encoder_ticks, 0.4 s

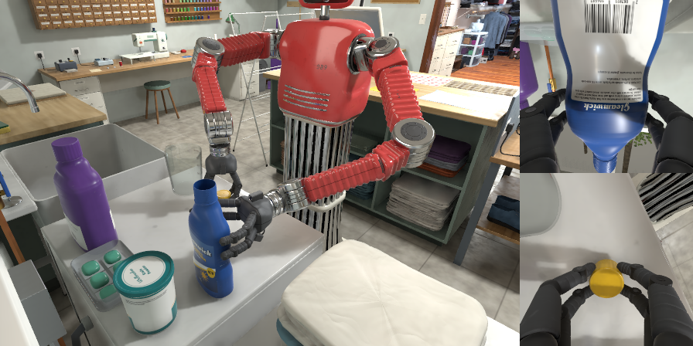R joints 93 -1 -119 65 104 -64 -86, 549 40 29, 0 0 -100, -85 53 0, 29, tips 19 -22 146, 18 23 147, -18 24 146, -18 -23 147. L joints 56 43 -75 77 128 30 -147, 768 276 147, 99 -14 0, 14 99 0, 108, tips 18 62 147, 18 -61 147, -18 -62 147, -18 62 147. Torso joints 488. Camera 1073 732 582, -62 -62 -48, -71 71 0
3111,2038,693,2788,3236,1316,1072,29,19,-22,146,18,23,147,-18,24,146,-18,-23,147,2683,2534,1196,2926,3501,2391,370,108,18,62,147,18,-61,147,-18,-62,147,-18,62,147,488

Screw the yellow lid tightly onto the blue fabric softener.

3111,2038,692,2788,3236,1316,1072,12,18,9,131,18,-20,121,-18,-20,121,-18,21,120,2683,2535,1195,2926,3501,2391,370,88,18,28,147,18,-10,142,-18,-11,142,-18,11,142,488
